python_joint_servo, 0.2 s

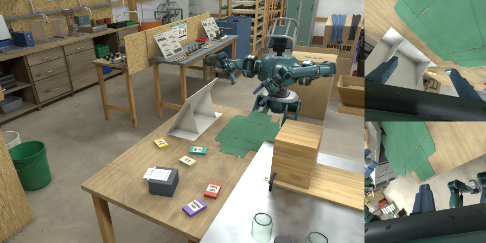R joints 115 79 -90 123 -58 67 -110, 386 -205 1001, 28 63 -73, -28 -67 -69, 0. L joints 116 29 -107 77 -51 51 -9, 592 33 1003, 31 -61 -73, 79 60 -17, 110. Torso joints 246. Base. Camera 2199 507 1696, -75 -48 -46, -52 85 -4
right.servo_j([2.007, 1.381, -1.565, 2.153, -1.011, 1.163, -1.924])
right.gripper.move(0.000)
left.servo_j([2.025, 0.502, -1.867, 1.351, -0.895, 0.882, -0.157])
left.gripper.move(0.110)
torso.move(0.246)
base.move(0.000, 0.000, 0.000)

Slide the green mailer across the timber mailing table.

left.servo_j([2.058, 0.461, -1.913, 1.323, -0.965, 0.936, -0.184])
